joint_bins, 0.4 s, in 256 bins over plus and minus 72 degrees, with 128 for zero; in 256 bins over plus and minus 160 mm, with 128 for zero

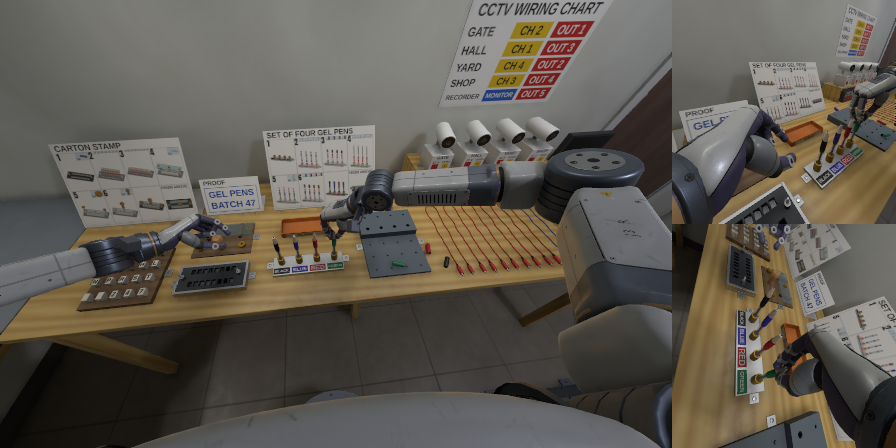R joints 88 38 -108 102 77 -36 12, 539 -54 138, 0 -1 -100, 53 85 -1, 1, tips 13 38 124, 24 53 125, 7 56 125, -10 43 56, -22 42 51. L joints 93 71 -127 100 21 23 99, 534 249 175, 3 -73 -68, -92 24 -30, 10, tips 15 -29 124, 15 -64 125, 7 -44 74, -10 -40 66, -21 -39 60. Torso joints 727. Base. Head -7 49. Camera 128 -9 656, 66 -8 -75, -12 -99 0

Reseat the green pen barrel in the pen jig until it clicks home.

116 129 142 135 97 110 166 0 129 128 128 128 128 128 128 128 128 128 128 128 128 128 128 128 128 128 128 128 128 128 27 128 128 128 128 128 128 128 128 128 128 128 128 128 128 128 128 128 128 128 128 128
